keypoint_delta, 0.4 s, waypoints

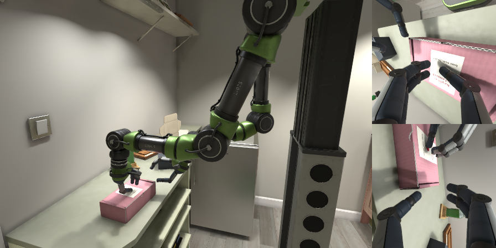R -138 439 892, -92 40 0, -39 -91 16, 50, tips 0 -34 145, 12 33 146, -12 33 147. L -229 450 801, 17 82 55, -35 57 -74, 17, tips 0 19 147, 12 -15 146, -12 -15 147. Base. Camera 540, 0 23 97, 100 0 0

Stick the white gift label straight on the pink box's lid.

R499501500t500500500i500500500m500500500 L457504518498503498501498504t500501500i500500501m500500500 B500500500
